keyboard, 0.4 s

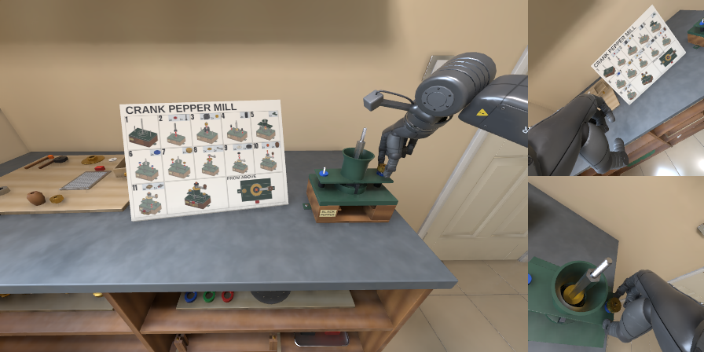R 303 232 425, 2 100 -2, 25 1 97, 24, tips 16 20 124, 15 74 126, 6 43 73, -10 40 65, -21 39 58. L -316 62 127, 0 100 0, 1 0 -100, 18, tips 17 -24 106, 17 -70 108, 6 -44 74, -10 -40 66, -21 -39 59. Base. Head 0 17. Camera 365, 0 52 85, 100 0 0

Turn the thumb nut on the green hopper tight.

R> d10 r1 s28 i1 x1 thumb -1 0 0 index 0 -1 -1 middle 0 1 1 little 0 0 1 L> d1 r1 s1
